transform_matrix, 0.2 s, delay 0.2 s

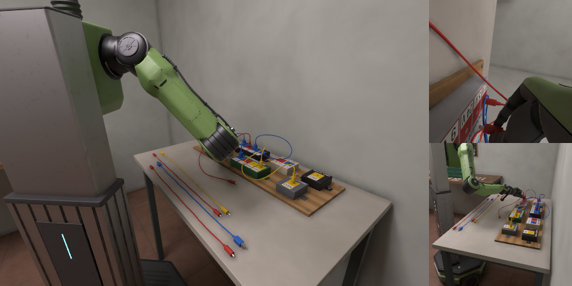R 470 -360 896, 76 -47 -44, 56 82 9, 2, tips 16 35 125, 18 58 126, 6 45 62, -10 40 57. Base. Camera -539 -450 1258, 93 10 -36, 10 -99 -2
matrix: -0.323 0.563 0.761 0.470 0.319 0.822 -0.472 -0.360 -0.891 0.090 -0.445 0.896; gripper: 0.002; thumb: 0.016 0.035 0.125; index: 0.018 0.058 0.126; middle: 0.006 0.045 0.062; ring: -0.010 0.040 0.057
base: 0.000 0.000 0.000

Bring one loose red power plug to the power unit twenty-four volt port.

matrix: -0.333 0.533 0.778 0.463 0.308 0.841 -0.445 -0.367 -0.891 0.091 -0.444 0.888; gripper: 0.000; thumb: 0.019 0.052 0.119; index: 0.019 0.041 0.119; ring: -0.010 0.039 0.057
